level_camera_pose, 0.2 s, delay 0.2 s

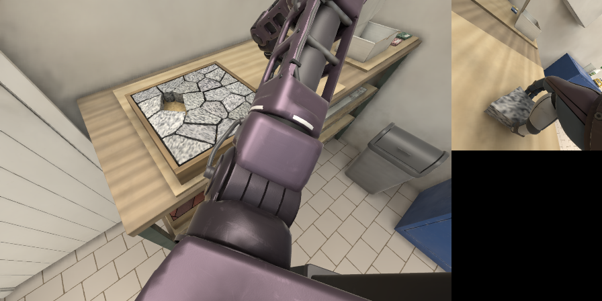R 200 369 590, 0 100 0, 98 0 22, 57, tips 13 5 104, 20 75 105, 6 74 105, -8 34 54, -18 33 49. Base. Head -72 54. Camera 426, 0 81 59, 100 0 0
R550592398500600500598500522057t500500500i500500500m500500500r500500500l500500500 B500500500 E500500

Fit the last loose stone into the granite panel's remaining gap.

R550591398500600500598500522041t501523497i499487500m499488498r500500496l501500497
